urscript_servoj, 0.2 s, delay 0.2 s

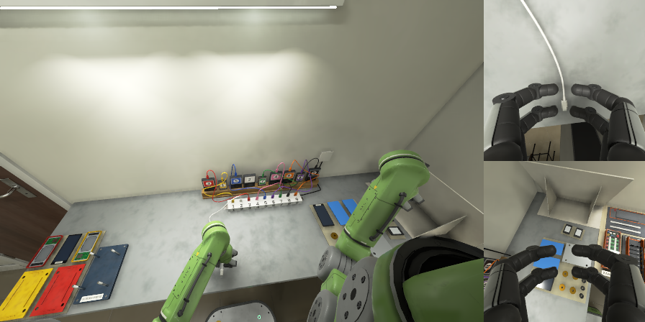R joints 45 -3 49 101 103 143 -130, 357 -590 325, 16 -62 -77, -97 -26 1, 20, tips 18 -18 130, 18 18 130, -18 18 130, -18 -18 130. L joints -34 -45 67 76 42 -122 153, 320 38 32, 0 0 -100, -22 -98 0, 17, tips 19 16 130, 18 -16 130, -18 -17 130, -18 16 130. Torso joints 800. Base. Camera 113 -14 801, 71 -11 -69, -15 -99 0
servoj([0.7852, -0.0485, 0.8608, 1.7664, 1.8000, 2.5002, -2.2705]) # right
rq_move(214) # right
set_thumb([0.018, -0.018, 0.130]) # right
set_index([0.018, 0.018, 0.130]) # right
set_middle([-0.018, 0.018, 0.130]) # right
set_ring([-0.018, -0.018, 0.130]) # right
servoj([-0.5864, -0.7802, 1.1764, 1.3178, 0.7330, -2.1248, 2.6714]) # left
rq_move(221) # left
set_thumb([0.019, 0.016, 0.130]) # left
set_index([0.018, -0.016, 0.130]) # left
set_middle([-0.018, -0.017, 0.130]) # left
set_ring([-0.018, 0.016, 0.130]) # left
set_torso([0.800])
set_base([0.000, 0.000, 0.0000])

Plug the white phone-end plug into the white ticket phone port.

rq_move(213) # right
servoj([-0.5886, -0.7462, 1.1124, 1.2786, 0.6741, -2.0248, 2.6930]) # left
set_thumb([0.019, 0.017, 0.130]) # left
set_ring([-0.018, 0.017, 0.130]) # left
